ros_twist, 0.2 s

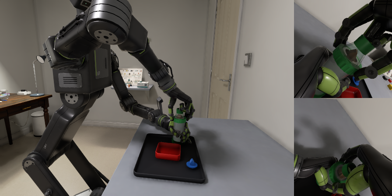R 481 -104 121, 0 -1 -100, 93 37 -1, 48, tips 16 14 125, 24 77 125, 6 78 125, -9 41 58, -21 40 53. L 490 -149 62, 10 -98 -15, -99 -10 0, 2, tips 14 -30 122, 20 -47 123, 4 -46 121, -12 -48 122, -28 -85 110. Base. Camera 434 -788 345, -13 97 -20, 99 14 0

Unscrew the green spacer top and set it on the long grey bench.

right_twist: {linear: {x: -0.003, y: -0.001, z: 0.001}, angular: {x: 0.02, y: -0.02, z: 1.04}}
right_gripper: {position: 0.034}
right_thumb: {thumb_x: 0.000, thumb_y: 0.000, thumb_z: 0.000}
right_index: {index_x: 0.000, index_y: 0.000, index_z: 0.000}
right_middle: {middle_x: 0.000, middle_y: 0.000, middle_z: 0.000}
right_ring: {ring_x: -0.005, ring_y: 0.004, ring_z: -0.002}
right_little: {little_x: 0.000, little_y: 0.000, little_z: 0.000}
left_twist: {linear: {x: 0.000, y: -0.002, z: 0.000}, angular: {x: 0.00, y: 0.00, z: 0.00}}
left_gripper: {position: 0.000}
left_thumb: {thumb_x: 0.000, thumb_y: 0.000, thumb_z: 0.000}
left_index: {index_x: 0.000, index_y: 0.000, index_z: 0.000}
left_middle: {middle_x: 0.000, middle_y: 0.000, middle_z: 0.000}
left_ring: {ring_x: 0.000, ring_y: 0.000, ring_z: 0.000}
left_little: {little_x: 0.000, little_y: 0.000, little_z: 0.000}
cmd_vel: {linear: {x: 0.000, y: 0.000}, angular: {z: 0.00}}
